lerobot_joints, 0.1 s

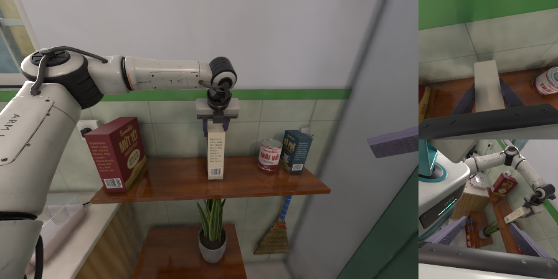R joints 86 38 -25 121 -61 90 -19, 293 -47 280, 7 79 -60, 89 22 40, 128. L joints -45 142 58 89 -91 83 81, 595 321 168, 47 35 -81, 60 -80 0, 59. Torso joints 387. Camera 147 51 371, 76 50 -40, 55 -84 0
{"right_j1.pos": 86.3, "right_j2.pos": 38.5, "right_j3.pos": -25.2, "right_j4.pos": 121.4, "right_j5.pos": -61.4, "right_j6.pos": 89.9, "right_j7.pos": -19.2, "right_grip.pos": 100, "left_j1.pos": -44.6, "left_j2.pos": 142.4, "left_j3.pos": 57.8, "left_j4.pos": 89.5, "left_j5.pos": -91.4, "left_j6.pos": 83.2, "left_j7.pos": 80.7, "left_grip.pos": 46, "t1.pos": 386.8}

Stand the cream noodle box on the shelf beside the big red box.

{"right_j1.pos": 86.3, "right_j2.pos": 38.5, "right_j3.pos": -25.1, "right_j4.pos": 121.5, "right_j5.pos": -61.3, "right_j6.pos": 89.9, "right_j7.pos": -19.2, "right_grip.pos": 100, "left_j1.pos": -44.4, "left_j2.pos": 142.5, "left_j3.pos": 57.9, "left_j4.pos": 89.3, "left_j5.pos": -91.3, "left_j6.pos": 83.3, "left_j7.pos": 80.6, "left_grip.pos": 44, "t1.pos": 386.8}
